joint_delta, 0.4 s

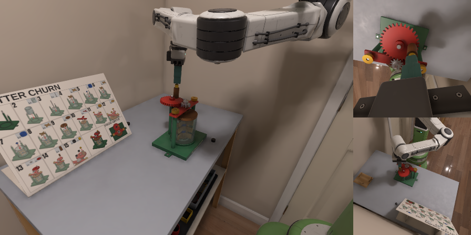R joints -68 80 86 108 -82 -97 -65, 737 98 267, -1 0 -100, 44 -90 -1, 0. Torso joints 581. Base. Camera 359 724 472, 45 -76 -46, -84 -53 6

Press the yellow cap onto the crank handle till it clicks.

R499495505499506503502500 B500500500
